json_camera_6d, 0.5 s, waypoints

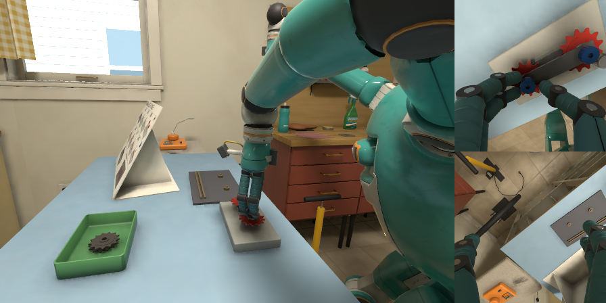R 168 -253 869, -3 97 26, -42 22 -88, 126, tips 0 -75 146, 12 74 147, -12 74 147. L 56 119 502, -4 96 26, 36 -23 90, 22, tips 0 20 145, 12 -19 146, -12 -19 147. Base. Camera 318, 3 -97 -26
{"right": {"position": [0.168, -0.253, 0.869], "rotation": [0.909, 0.134, -0.396, -0.417, 0.223, -0.881], "gripper": 0.126, "thumb": [0.000, -0.075, 0.146], "index": [0.012, 0.074, 0.147], "middle": [-0.012, 0.074, 0.147]}, "left": {"position": [0.056, 0.119, 0.502], "rotation": [-0.933, -0.128, 0.337, 0.359, -0.235, 0.904], "gripper": 0.022, "thumb": [0.000, 0.020, 0.145], "index": [0.012, -0.019, 0.146], "middle": [-0.012, -0.019, 0.147]}, "base": [0.000, 0.000, 0.000]}

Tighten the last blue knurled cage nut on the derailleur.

{"right": {"position": [0.168, -0.253, 0.869], "rotation": [0.908, 0.133, -0.397, -0.417, 0.225, -0.881], "gripper": 0.126, "thumb": [0.000, -0.075, 0.146], "index": [0.012, 0.074, 0.147], "middle": [-0.012, 0.074, 0.147]}, "left": {"position": [0.053, 0.119, 0.502], "rotation": [-0.681, 0.163, -0.714, -0.731, -0.201, 0.652], "gripper": 0.022, "thumb": [0.000, 0.020, 0.145], "index": [0.012, -0.019, 0.146], "middle": [-0.012, -0.019, 0.146]}, "base": [0.000, 0.000, 0.000]}
